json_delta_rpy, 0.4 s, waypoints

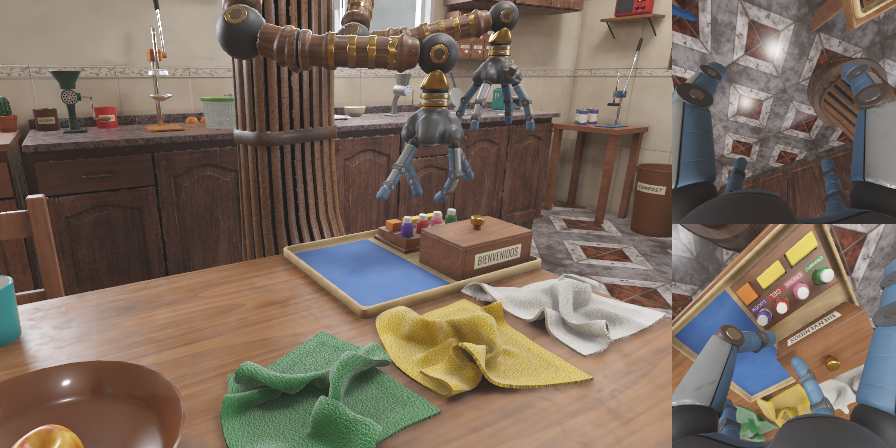R 623 -242 147, 0 0 -100, 99 -13 0, 39, tips 0 -29 179, 146 0 158, 0 30 179, -143 0 160. L 539 222 259, 0 0 -100, 0 -100 0, 195, tips 0 110 179, 110 0 179, 0 -110 179, -110 0 179. Base. Camera 1151 -1104 389, -65 70 -30, 73 68 0

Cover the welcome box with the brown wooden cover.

{"right": {"position": {"x": 106.2, "y": 11.9, "z": -7.3}, "rotation": {"roll": -0.2, "pitch": -0.3, "yaw": -9.6}, "thumb": {"thumb_x": 0.0, "thumb_y": -0.1, "thumb_z": 0.0}, "index": {"index_x": 0.0, "index_y": 0.0, "index_z": 0.3}, "middle": {"middle_x": -0.2, "middle_y": 0.3, "middle_z": 0.1}, "ring": {"ring_x": -3.5, "ring_y": 0.0, "ring_z": -3.4}}, "left": {"position": {"x": -0.2, "y": -0.1, "z": 0.3}, "rotation": {"roll": -0.1, "pitch": -0.1, "yaw": 0.0}}}
